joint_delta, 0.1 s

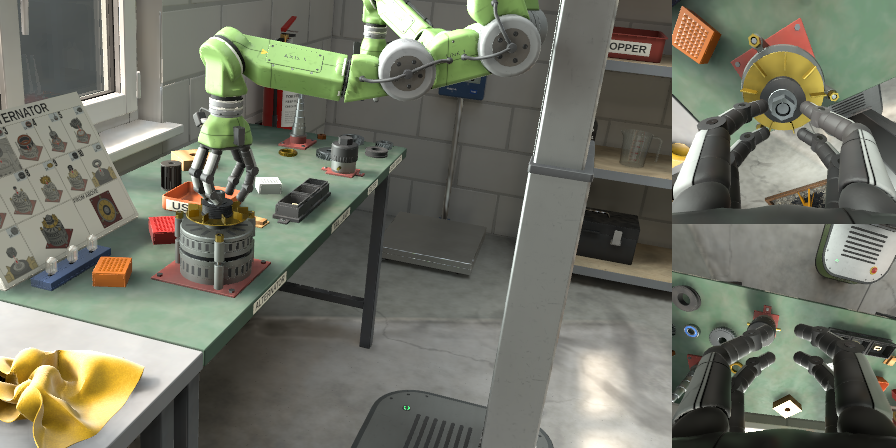R joints 34 -23 76 62 115 153 -22, 397 -413 242, 0 0 -100, -24 97 0, 23, tips 18 -19 146, 18 20 147, -18 19 146, -18 -19 147. L joints 17 -27 86 38 40 -119 85, 459 311 166, 0 0 -100, -47 -88 0, 34, tips 18 25 146, 18 -25 146, -18 -25 147, -18 25 147. Torso joints 779. Base. Camera -118 1477 614, 27 -89 -36, -94 -32 8

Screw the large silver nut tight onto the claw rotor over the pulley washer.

R500500500500500500500501t500500500i500500500m500499500r500500500 L489479545459484526771499t500500500i500500500m500500501r500500500 B500500500
